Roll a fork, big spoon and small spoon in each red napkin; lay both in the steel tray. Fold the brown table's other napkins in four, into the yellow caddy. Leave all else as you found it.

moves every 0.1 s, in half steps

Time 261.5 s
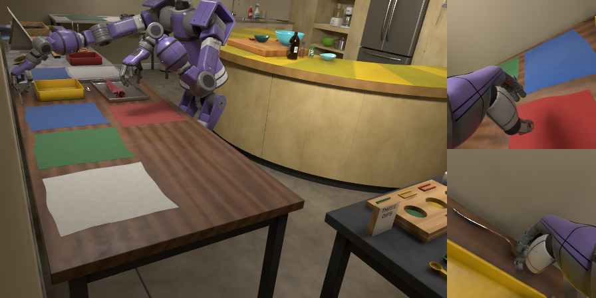C523 R276621658501600501414501448006t515537623i523558625m506558624r490542557e348562724 L411591619500600500565500576045t515484624i524424625m507423625r490459566e484592636

R500496500i500498500
Rm500498499
R500498500t500504499i500497499m500497499
R500498500t500504499i500497499m499497499
Rr500500499
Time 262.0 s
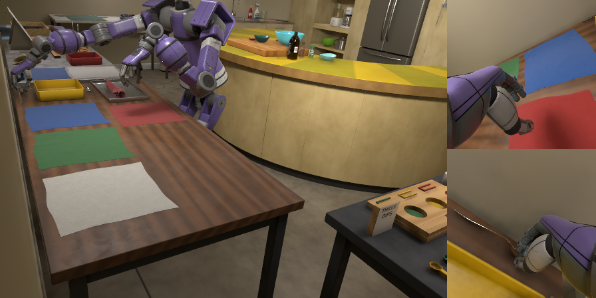C523 R276620658501600501414501448003t515539623i523557624m506557624r490543557e347561724 L411591619500600500565500576045t515484624i524424625m507423625r490459566e484592636

R500498500t500504499
hold
hold
Rt500504499
Rm500498500
Ri500497500
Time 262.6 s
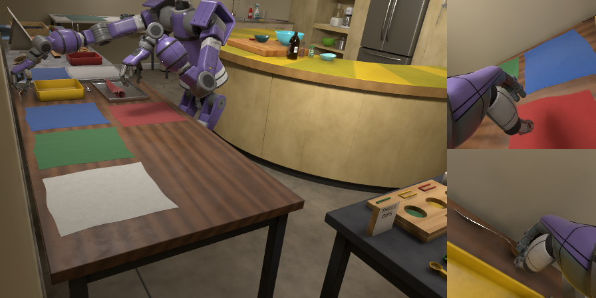C523 R276619658501600501414501448002t515539623i523557625m506556624r490543556e347561724 L411591619500600500565500576045t515484624i524424625m507423625r490459566e484592636

Rm500497499
Rt500505498
Rt500506498m500497499
hold
hold
Ri499497499
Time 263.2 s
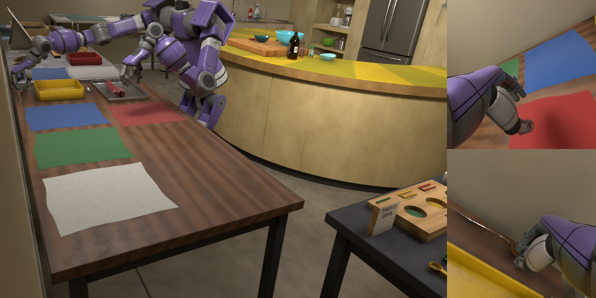C523 R276619658500600501414501448002t515539623i524556625m506555624r490543556e347561724 L411591619500600500565500576045t515484624i524424625m507423625r490459566e484592636

R500502500
hold
R500502500
hold
hold
R502500501
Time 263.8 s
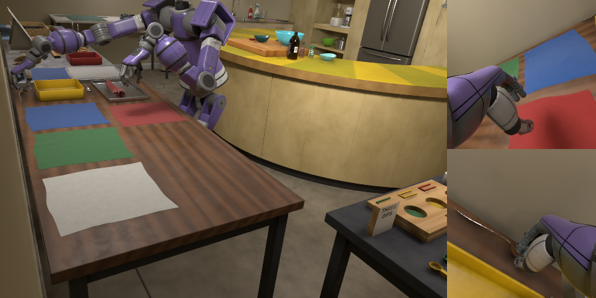C523 R276620658500600501414501448002t515538623i523556625m506555624r490543556e347561724 L411591619500600500565500576045t515484624i524424625m507423625r490459566e484592636

hold
R501498503
R499496502
R500494500
R502494501
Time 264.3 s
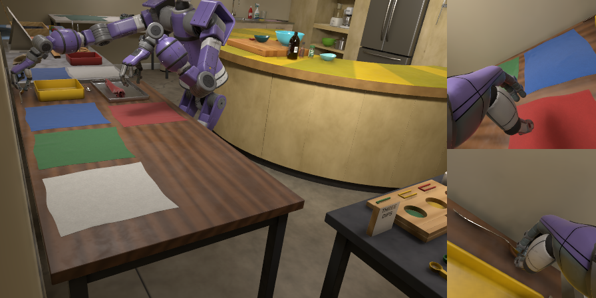C523 R276619658501600501414501448001t515539623i523556625m506555624r490543556e347561725 L411591619500600500565500576045t515484624i524424625m507423625r490459566e484592636

R502492501
R502492501t499505499
R502488501i500497499
R502486501m500497499
R502484501i500496499
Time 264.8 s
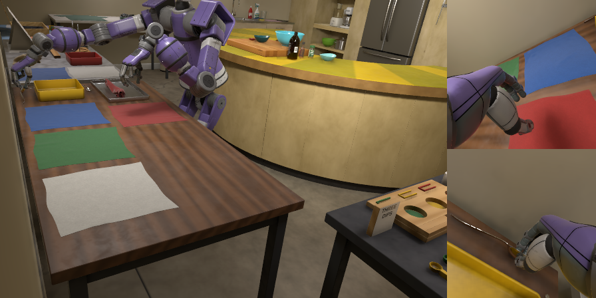C523 R277616658501600501414501448000t515540624i523556625m506555624r490543556e346561727 L411591619500600500565500576045t515484624i524424625m507423625r490459566e484592636

R502484501
R502484501
R500486500
R500492500t500506498m500496499
hold
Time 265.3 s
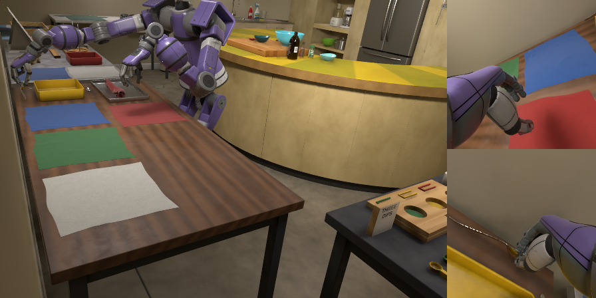C523 R277613658501600501414501448000t514540624i524555625m506555625r490543556e345560729 L411591619500600500565500576045t515484624i524424625m507423625r490459566e484592636

hold
hold
R502480501
R502458501
R504440505
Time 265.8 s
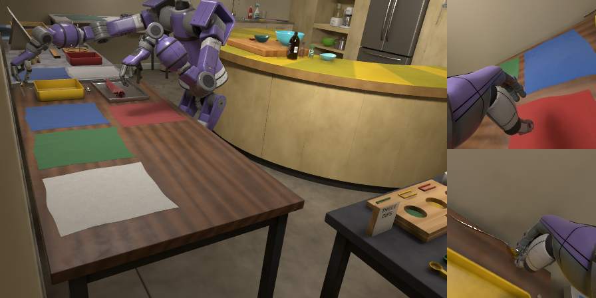C523 R277608658500600501414501448000t515540624i524555625m506554625r490543556e344559730 L411591619500600500565500576045t515484624i524424625m507423625r490459566e484592636

R511438506499500502500
R516442509499498502500
R526450512500496500500
R542454516501496498500e487490545
R555460520501494498500e489492553
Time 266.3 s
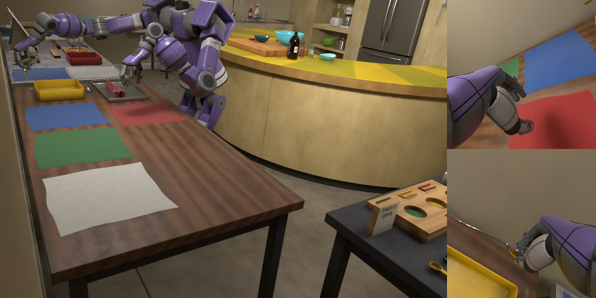C523 R284593661499600500415500447000t515540624i524555625m506554625r490543556e341556739 L411591619500600500565500576045t515484624i524424625m507423625r490459566e484592636

R563470522e493500555
R568478521499494497500
R568492516501494498500
R564496512501492498500
R563502509501492498500t501506498i499496499m500496498
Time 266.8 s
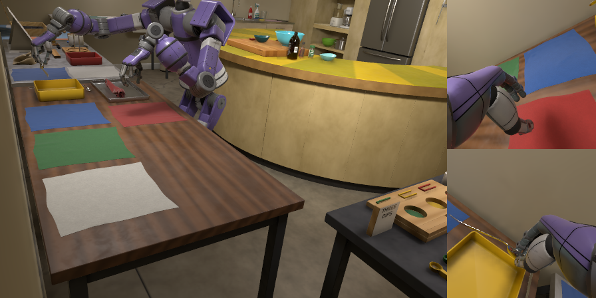C523 R301588666499600500419499442000t515540624i524555625m506554625r490543556e340557752 L411591619499600500565500576045t515484624i524424625m507423625r490459566e484592636

R564500507501492498500
R567500502501492498500
R568500500501492498500
R570500497498492499500
R569500494498492499500
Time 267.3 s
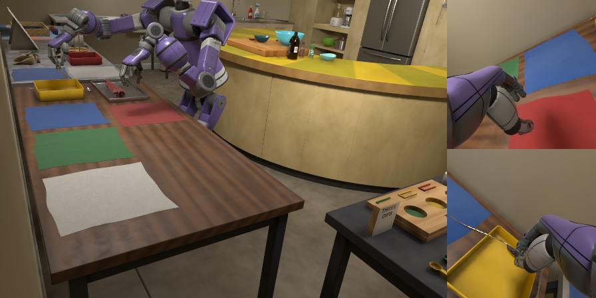C523 R319588667499600500423499436000t515539624i524554625m507554625r490543556e341559756 L411591619500600500565500576045t515484624i524424625m507423625r490459566e484592636

R573500491501492498500e501502494
R573502491501492498500
R557500492
R538502493501496498500
R516500495
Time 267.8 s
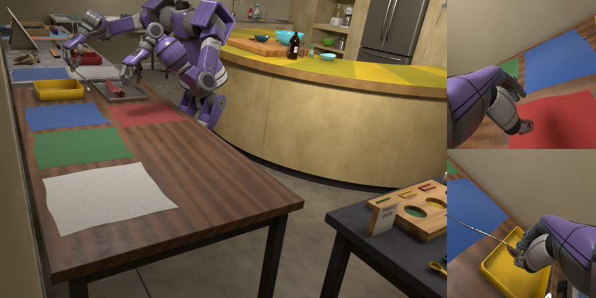C523 R335588665500600500427500432000t515539624i524554625m507554625r490543556e341560754 L411591619500600500565500576045t515484624i524424625m507423625r490459566e484592636

hold
R500500500
hold
hold
B500500495
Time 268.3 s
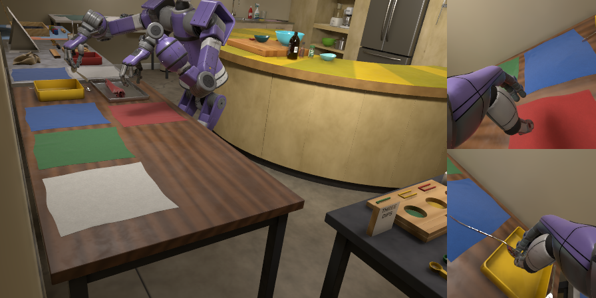C523 R336588665500600500427500432000t515539624i524554625m507554625r490543556e341560754 L411591619500600500565500576045t515484624i524424625m507423625r490459566e484592636

B500500485
B500500474
B500499464
B500499454
B500499445
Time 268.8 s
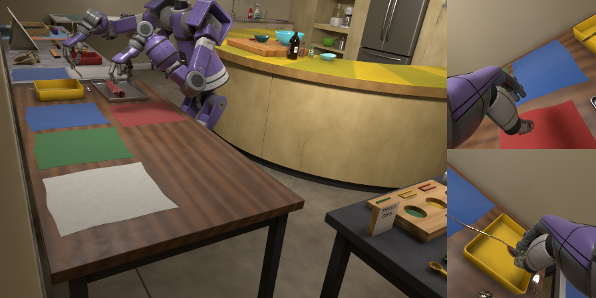C523 R328588682500600500419500441000t515539624i524554625m507554625r490543556e344560767 L397591626500600500574500567045t515484624i524424625m507423625r490459566e473592634

B500499438
B500499431
B500499427
B500499424
B500498420
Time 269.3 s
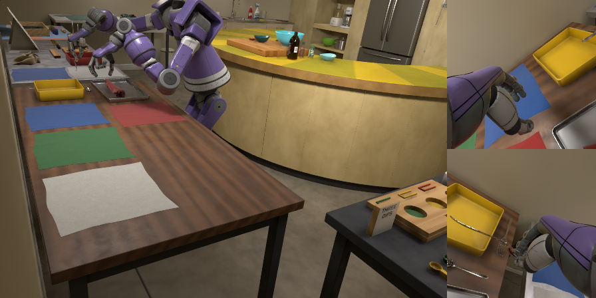C523 R319588720500600500406500466000t515539624i524554625m507554625r490543556e357560796 L370591648500600500589500545045t515484624i524424625m507423625r490459566e447592634

B500498422
B500499423
B500499423
B500499426
B500499434
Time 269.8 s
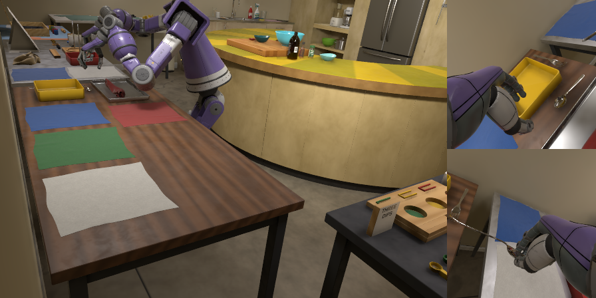C523 R321588761500600500400500493000t515539624i524554625m507554625r490543556e379560824 L350591677500600500598500518045t515484624i524424625m507423625r490459566e418592643

B500499440
B500499446
B500499456
B500499464
B500500475
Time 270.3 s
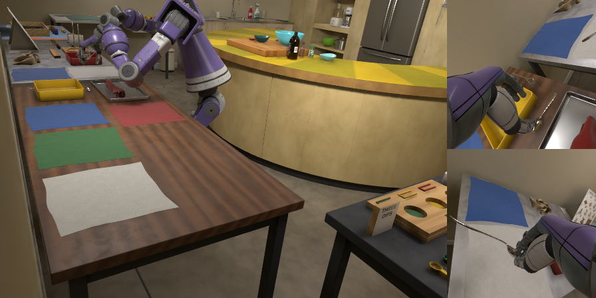C523 R328588785500600500401500511000t515539624i524554625m507554625r490543556e398561838 L342591698500600500600500500045t515484624i524424625m507423625r490459566e402592653

B500500485
Rt502506498i499496498
hold
hold
hold
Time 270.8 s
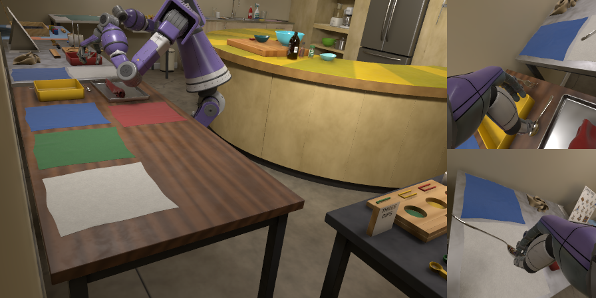C523 R329589787500600500401500512000t516539624i523554625m507554625r490543556e400561839 L341591699500600501600500499045t515484624i524424625m507423625r490459566e400592654

L486500501500508500500t500498500i500501500m500502500
L470500502500516500500t500492500i500507500m500507500
L454502500500524500500i500508500m500508500
L447502501500528500500t500496500i499502500m500501500r500500499
L444504502502530501500t500501500i500501500m500501500r500501500
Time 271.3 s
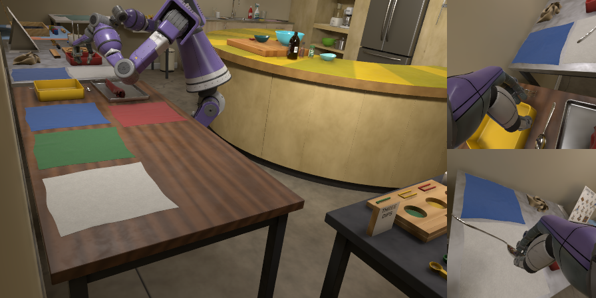C523 R329588787500600500401500512000t516539624i523554625m507554625r490543556e400560839 L331591700501600500598499480033t515477624i524429625m507429625r490459566e398589654

L444504502501530503500t500498500i500505500m500505500
L445508500499530502500i500505500m500505500
L445508500500530500500t500497500i500504500m500504500
L446510498502530501500t500497500r500499500
L447510497501530503500t500497500
